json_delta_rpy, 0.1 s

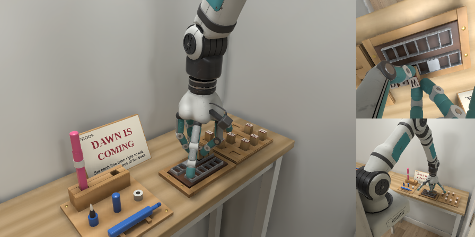R 594 45 53, 1 1 -100, 85 53 1, 16, tips 0 -14 146, 110 -36 130, 5 16 149, -8 15 147, -110 -36 131. Base. Camera 118 361 420, 78 -43 -45, -47 -88 1

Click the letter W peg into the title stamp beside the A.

{"arm": {"position": {"x": -0.3, "y": 0.0, "z": -3.2}, "grip": 0.01}}
